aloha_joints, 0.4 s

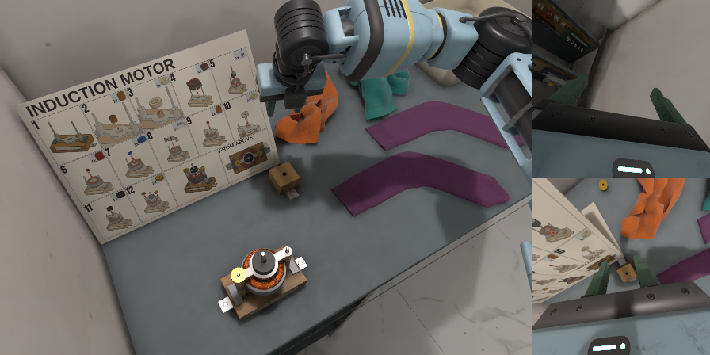R joints 112 83 -78 102 -104 97 87, 452 -555 994, 11 -24 -96, -94 -35 -2, 43. L joints -37 7 -8 127 -1 -25 0, 172 197 651, 63 -16 -76, 18 98 -6, 110. Torso joints 415. Base. Camera 411 -63 1507, 8 -54 -84, -99 -15 0
[-0.637, 0.118, -0.147, 2.220, -0.023, -0.430, 0.003, 1.00, 1.950, 1.444, -1.354, 1.783, -1.815, 1.690, 1.523, 0.39, 0.415, 0.000, 0.000, 0.000]

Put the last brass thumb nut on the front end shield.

[-0.637, 0.118, -0.147, 2.220, -0.023, -0.431, 0.003, 1.00, 1.888, 1.572, -1.350, 1.690, -1.869, 1.454, 1.057, 0.39, 0.415, 0.000, 0.000, 0.000]
